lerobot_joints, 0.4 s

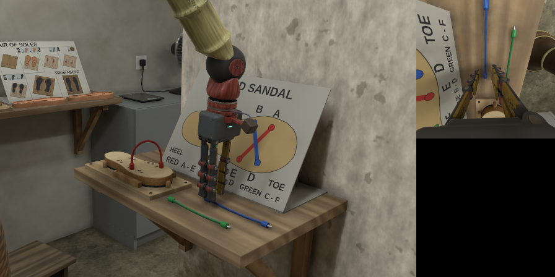R joints 9 29 29 83 5 39 -106, 638 -83 40, 0 5 -100, -100 -5 0, 30. Torso joints 257. Camera -31 -711 407, 69 67 -26, 71 -71 4
{"j1.pos": 9.2, "j2.pos": 29.0, "j3.pos": 29.0, "j4.pos": 83.2, "j5.pos": 4.9, "j6.pos": 39.3, "j7.pos": -106.1, "grip.pos": 23, "t1.pos": 257.0}

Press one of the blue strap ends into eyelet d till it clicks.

{"j1.pos": 9.3, "j2.pos": 28.8, "j3.pos": 29.5, "j4.pos": 83.8, "j5.pos": 5.0, "j6.pos": 37.6, "j7.pos": -104.6, "grip.pos": 17, "t1.pos": 256.9}
